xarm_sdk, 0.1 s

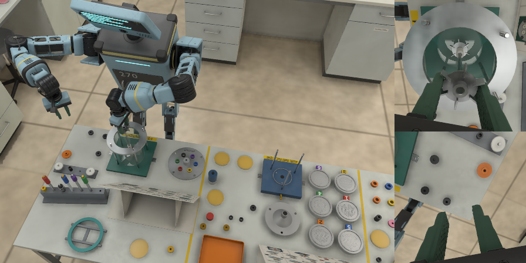R 386 -281 310, 0 1 -100, 61 -79 -1, 32. L 369 5 262, 0 0 -100, 98 -19 0, 41. Base. Camera 1224 545 1539, -58 -12 -81, -21 98 0
right.set_servo_cartesian([386.3, -281.3, 310.1, -179.7, -0.1, 37.8])
right.set_gripper_position(245)
left.set_servo_cartesian([368.8, 4.7, 262.0, 179.7, 0.1, 78.8])
left.set_gripper_position(317)
base.move(0.0, 0.0, 0.0)

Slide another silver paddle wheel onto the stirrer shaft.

right.set_servo_cartesian([386.2, -281.0, 310.3, -179.7, -0.1, 37.8])
left.set_servo_cartesian([368.4, 1.9, 251.0, 179.6, 0.2, 78.8])
left.set_gripper_position(240)
base.move(-0.1, 0.2, 0.0)
